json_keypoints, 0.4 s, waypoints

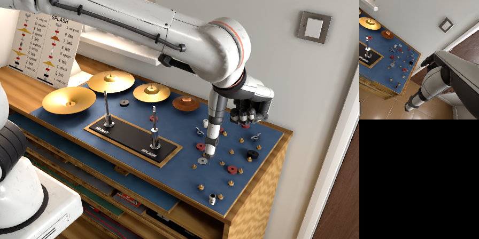R 406 -394 277, 0 0 -100, 100 0 0, 100, tips 21 -16 175, 22 148 176, 9 62 106, -14 57 94, -30 55 85. Base. Camera -180 -644 752, 68 45 -58, 56 -83 2
{"arm": {"points": [405.9, -394.6, 397.4, 346.1, -394.3, 277.4, 465.6, -394.3, 277.3], "thumb": [21.4, -15.8, 175.2], "index": [21.7, 148.2, 176.1], "middle": [8.8, 61.8, 105.7], "ring": [-13.7, 56.7, 93.7], "little": [-30.1, 55.4, 84.7]}, "base": [0.0, 0.0, 0.000]}

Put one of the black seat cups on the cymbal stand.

{"arm": {"points": [439.1, -321.8, 394.9, 393.1, -328.0, 275.0, 484.7, -315.1, 274.9], "thumb": [21.5, 3.2, 176.3], "index": [21.7, 124.5, 178.3], "middle": [8.4, 61.7, 105.4], "ring": [-13.8, 56.8, 93.7], "little": [-29.8, 55.5, 84.6]}}
